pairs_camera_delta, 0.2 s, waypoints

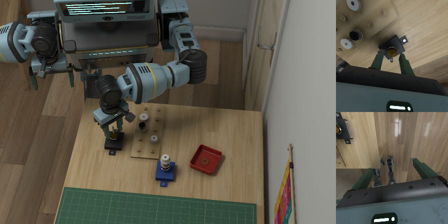R -387 -94 1905, -1 65 76, -99 9 -9, 110. L -187 64 1915, -1 65 76, -77 48 -41, 42. Base. Camera 1560, 1 -65 -76

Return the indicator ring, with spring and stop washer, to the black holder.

R: position x=+0 y=+0 z=+0 | L: position x=+2 y=-26 z=-28 | base forward=+0 left=+0 turn_left=+0.0
